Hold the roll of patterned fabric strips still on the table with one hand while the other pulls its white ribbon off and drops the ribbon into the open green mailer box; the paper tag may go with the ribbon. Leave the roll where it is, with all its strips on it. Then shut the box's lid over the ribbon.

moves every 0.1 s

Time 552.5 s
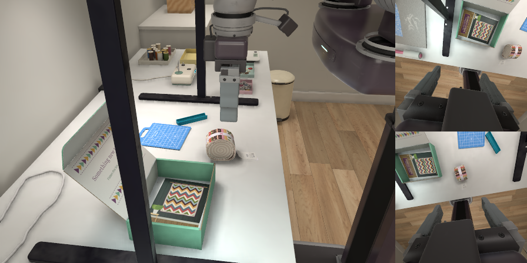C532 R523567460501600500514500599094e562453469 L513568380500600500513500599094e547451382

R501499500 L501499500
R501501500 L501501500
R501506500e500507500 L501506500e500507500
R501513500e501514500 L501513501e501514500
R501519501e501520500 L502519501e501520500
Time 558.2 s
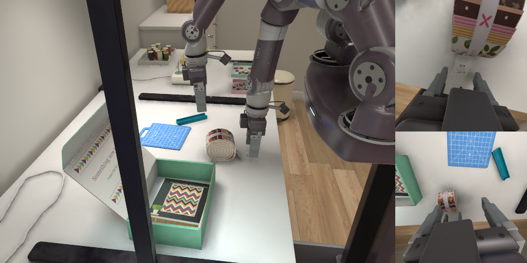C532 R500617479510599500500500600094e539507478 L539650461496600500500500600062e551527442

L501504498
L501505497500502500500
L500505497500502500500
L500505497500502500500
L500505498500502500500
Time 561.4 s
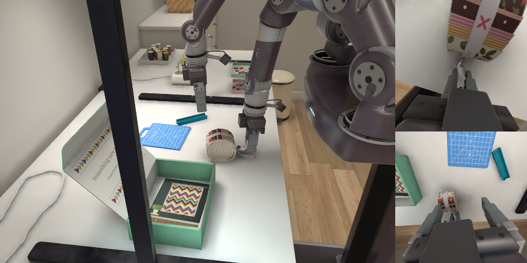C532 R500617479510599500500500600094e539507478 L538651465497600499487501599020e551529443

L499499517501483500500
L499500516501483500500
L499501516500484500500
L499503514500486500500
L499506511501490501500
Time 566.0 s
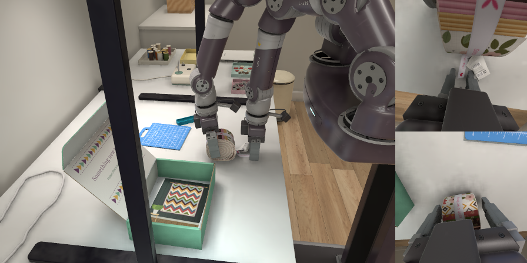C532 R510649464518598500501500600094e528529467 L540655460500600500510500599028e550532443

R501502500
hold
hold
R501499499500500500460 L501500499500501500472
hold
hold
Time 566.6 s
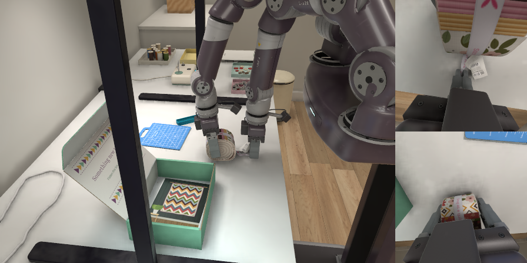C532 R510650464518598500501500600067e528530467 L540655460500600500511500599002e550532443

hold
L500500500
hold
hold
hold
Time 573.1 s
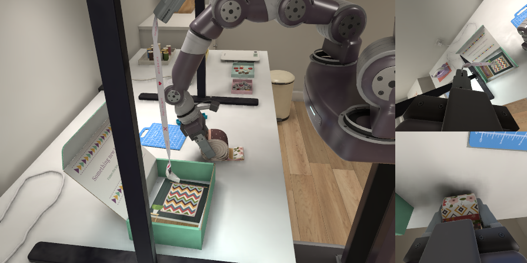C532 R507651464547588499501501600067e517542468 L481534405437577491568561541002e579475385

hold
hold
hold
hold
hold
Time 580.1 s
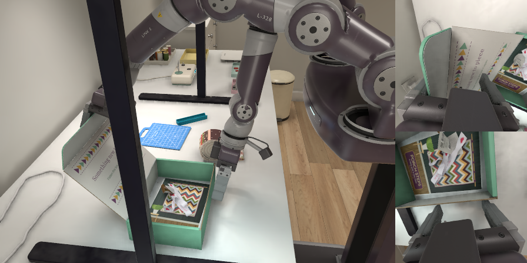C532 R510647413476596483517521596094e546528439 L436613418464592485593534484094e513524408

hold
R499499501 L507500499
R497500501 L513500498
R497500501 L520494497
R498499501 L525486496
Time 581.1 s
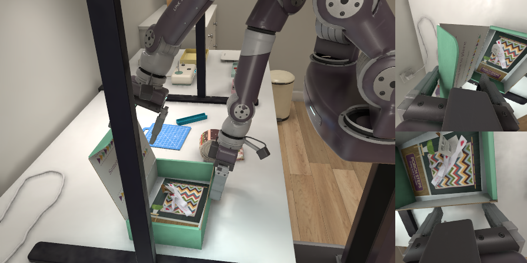C532 R508647413476596483517521596094e545528439 L459603414462592486592535484094e526504405

L536494493500499500500
L537498493
L536501494
L529503495
L522503496
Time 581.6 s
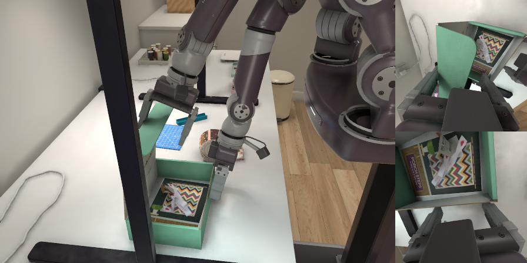C532 R508647413476596483517521596094e545528439 L475603411462591486592536484094e536496403

L513501498
hold
hold
hold
hold
hold
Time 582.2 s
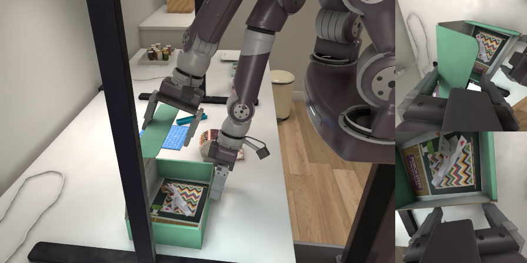C532 R508647413476596483517521596094e545528439 L478603411463592486592535484094e537495403

hold
R502500500
hold
R501499500
hold
R501498501
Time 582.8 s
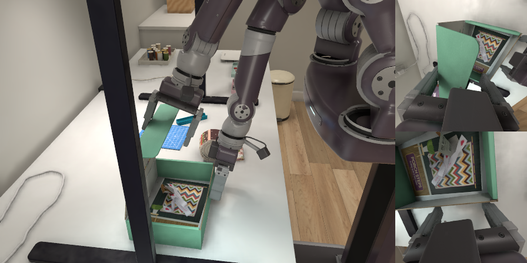C532 R508648413476596483517521596094e545528439 L478603411463592486592535484094e537495403

R503492502
R506483504
R509470509
R512463516 L503500501
R511460528 L509501499
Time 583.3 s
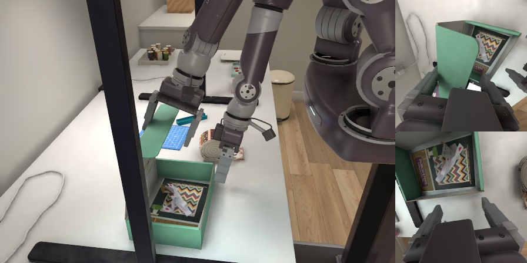C532 R512634418476595483517521596094e549518443 L478603411463592486592535484094e537495403

R510463539 L518504497500500499500
R510467545501500499500 L530509495499500498500e508497501
R511471547502500497500 L539515494499500497500e509499502
R513475549504500495500 L541521493499500497500
R514480549505500494500 L539525492500500497500
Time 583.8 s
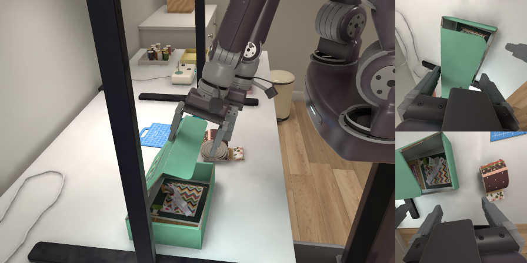C532 R517618441480597485517518597094e557502460 L495611408466593485593532484094e542495403

R516484549506500493500 L535530493
R516488546506499492500 L530532494
R514491537505499493500 L523532496
R509494525504500496500e496491509 L517530497
R505497514e495494504 L513529497
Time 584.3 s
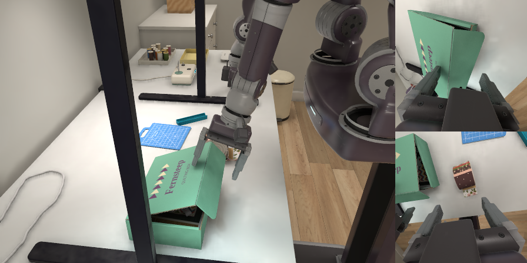C532 R522613460489599492517510598094e557493469 L507628406467593485594531484094e546508404

Re495497501 L509527498
R501500501501500499500 L505525499
R501500500 L501522499
L493517501
L485512503
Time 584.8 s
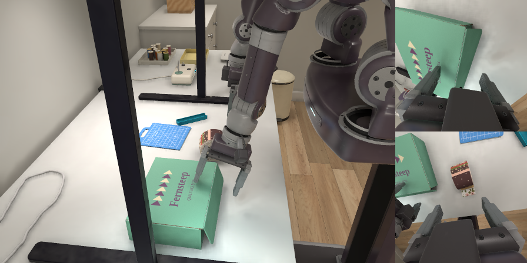C532 R523613460490599493517508598094e556492469 L506640406467593485594530484094e545520404

L478506505
L474501505
L475498504
L480499504
L485499503
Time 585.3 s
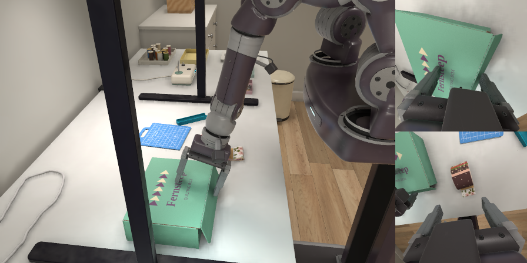C532 R523613460490599493517508598094e556492469 L494641408467593485594530484094e535522406

L490499502
L494499501
hold
hold
hold
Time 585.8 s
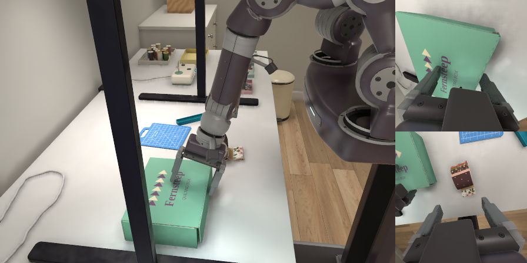C532 R523613460490599493517508598094e556492469 L492641408467593485594530484094e533523407

L506492499
L511483498
L515471497
L516463497
L516455497
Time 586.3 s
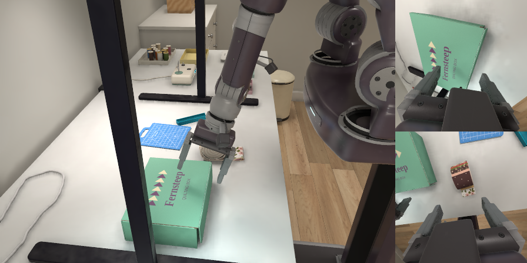C532 R523613460490599493517508598094e556492469 L498628407467593486594531484094e540512405

L513454497
L510462498
L507474499
L504486499
hold
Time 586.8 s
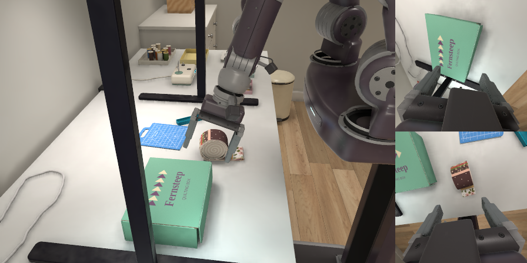C532 R523613460490599493517508598094e556492469 L502613407467593486594531484094e547497402

hold
hold
hold
hold
hold
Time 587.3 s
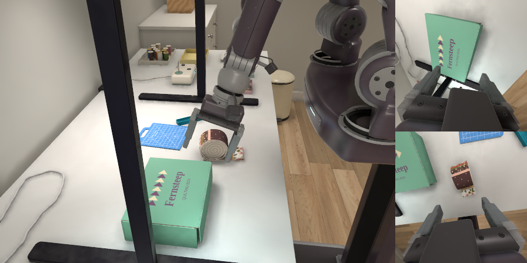C532 R523613460490599493517508598094e556492469 L502613407467593485594531484094e547497402

hold
hold
hold
hold
hold
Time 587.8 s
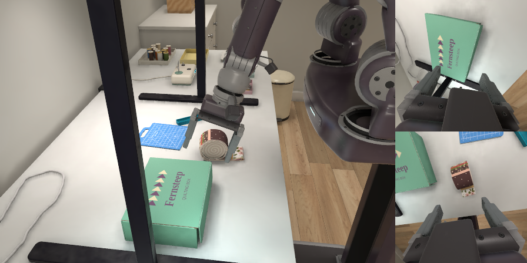C532 R523613460490599493517508598094e556492469 L502613407467593485594531484094e547497402

done
